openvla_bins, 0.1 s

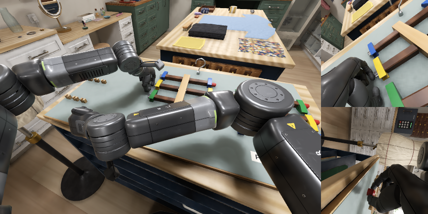R -213 42 437, -8 -18 98, -99 9 -6, 4, tips 15 33 124, 17 60 125, 6 44 70, -10 40 62, -21 39 56. L -46 -85 606, 7 71 70, -31 69 -66, 7, tips 18 -31 107, 18 -63 107, 7 -44 74, -10 -40 66, -22 -39 59. Base. Camera 390, -2 -69 -72

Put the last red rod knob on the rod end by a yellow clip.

141 128 123 120 137 136 0 128 128 128 128 128 128 128 128 127 128 128 127 128 128 128 128 128 128 128 128 128 19 128 128 128 128 128 128 128 128 128 128 128 128 128 128 128 128 128 128
